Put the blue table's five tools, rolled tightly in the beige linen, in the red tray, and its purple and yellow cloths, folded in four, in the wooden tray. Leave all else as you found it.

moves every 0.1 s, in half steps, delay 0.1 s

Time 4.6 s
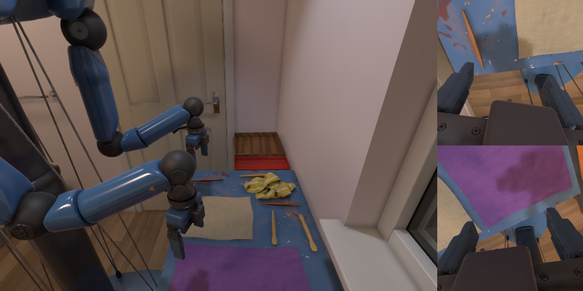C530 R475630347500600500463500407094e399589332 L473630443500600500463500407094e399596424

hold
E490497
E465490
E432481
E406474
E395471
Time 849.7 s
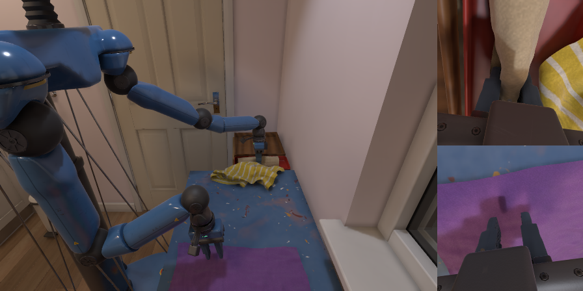C530 R490665360517599499598483496030e407638349 L544679507499598482495482402030e474601486

L500498504
L500498504498500500503
L498500502
L498498502
L500498502
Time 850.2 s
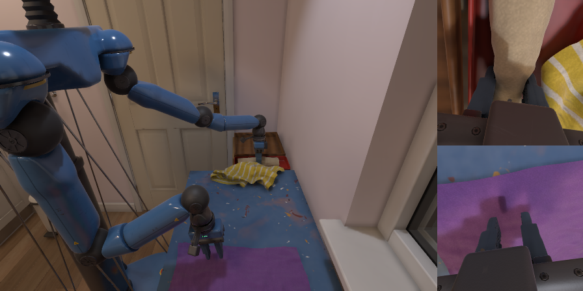C530 R490665360517599499598483496030e407638349 L544679508499598481496481402038e475599488

L500498504500500500505
hold
L500498502
L500498502
L500498502502500500505
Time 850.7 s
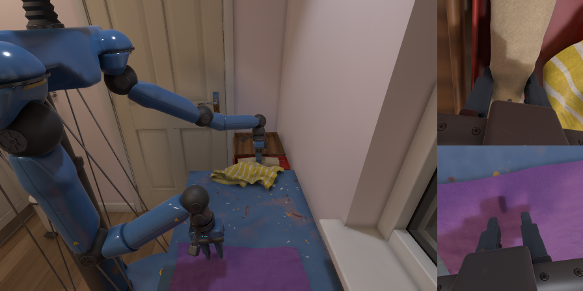C530 R490665360517599499598483496030e407638349 L544679509499598481496481402043e475598488

L500498502504500500500
L498496500506500500500
L498494500506500500500
L500496500506500500500
hold
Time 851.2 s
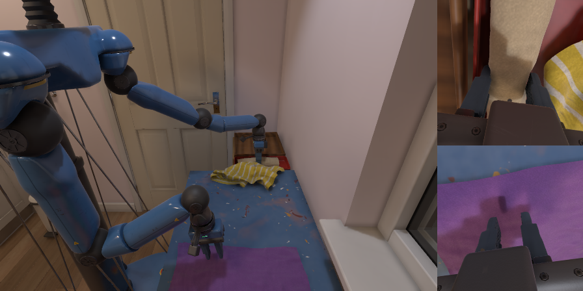C530 R490665360517599499598483496030e407638349 L544678509499599485496485401048e473602486

L498500500502500500503
hold
hold
L500498500
L500498500500500500497
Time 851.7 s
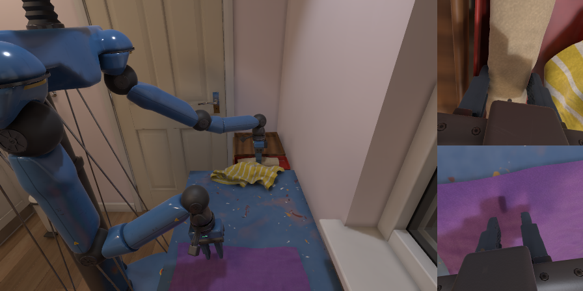C530 R490665360517599499598483496030e407638349 L544678509499599487495487401051e473602486

hold
L500500500500500500496
L500500500500500500509
hold
L500496500500500500505
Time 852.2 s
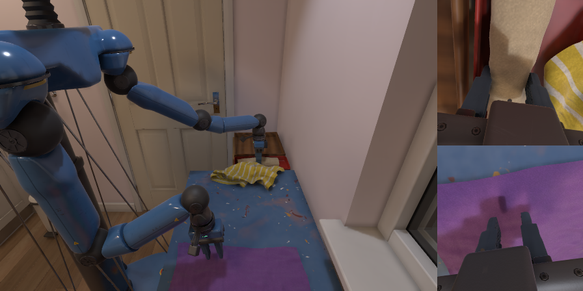C530 R490665360517599499598483496030e407638349 L544678509499599487495487401049e473602486

L500492500502500500500
L500488498506500500500
L500486498506500500500
L498486500506500500503
L500486500506500500500
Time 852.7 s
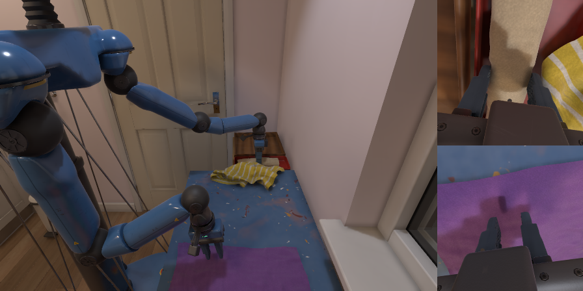C530 R490665360517599499598483496030e407638349 L544675509499600491496491401055e471605484

L500484500506500500500
L500482500506500500500
L498482500504500500505
L496480502504500500500
L494480502504500500503
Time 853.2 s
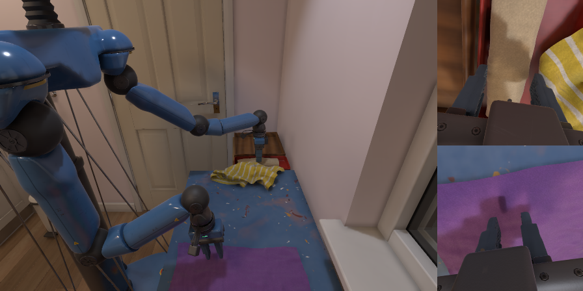C530 R490665360517599499598483496030e407638349 L544670510500600496496496400060e470608482

L492480500
L488478501502500500504
L484476503504500500500
L484474503504500500503
L482474503
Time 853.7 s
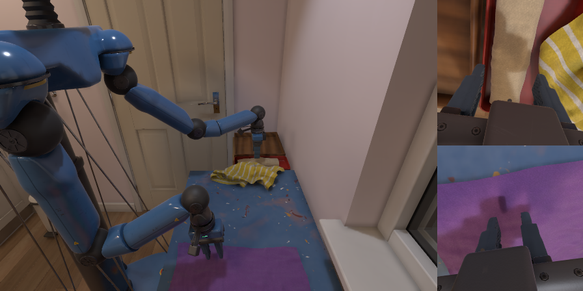C530 R490665360517599499598483496030e407638349 L540664510500600499496499400070e466612481

L486480503502500500500
L494492500
hold
hold
hold
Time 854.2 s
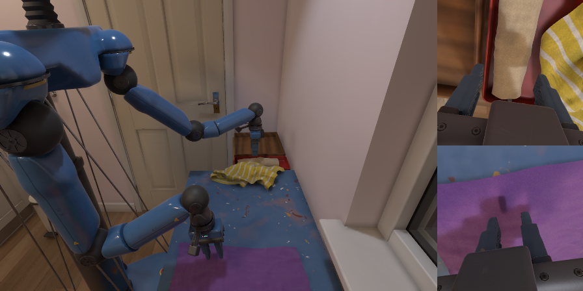C530 R490665360517599499598483496030e407638349 L539661510500600500496500400070e465613480

L478498501500500500503
L456500500500500500505
L450502500
L452502500500500500503
L454502502
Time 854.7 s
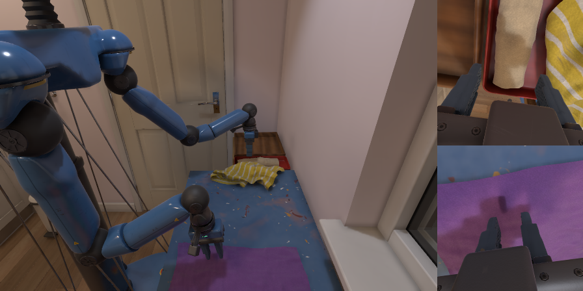C530 R490665360517599499598483496030e407638349 L527661510501600500496500400078e457620479

L456504502
L460504500
L462504500500500500504
L464504502500500492500
L468506501499500484500
